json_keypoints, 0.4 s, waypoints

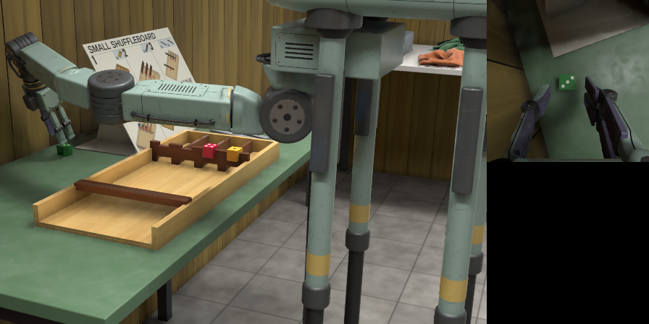R 907 -135 68, -1 -40 -92, -95 29 -12, 50. Base. Camera -249 1275 543, 39 -87 -30, -91 -41 1
{"arm": {"points": [908.4, -86.4, 177.5, 940.6, -144.8, 71.8, 874.4, -124.6, 63.5]}, "base": [0.0, 0.0, 0.000]}

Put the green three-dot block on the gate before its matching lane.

{"arm": {"points": [904.7, -101.1, 141.9, 937.6, -159.8, 36.6, 871.2, -140.3, 28.0]}, "base": [0.1, 0.4, 0.000]}
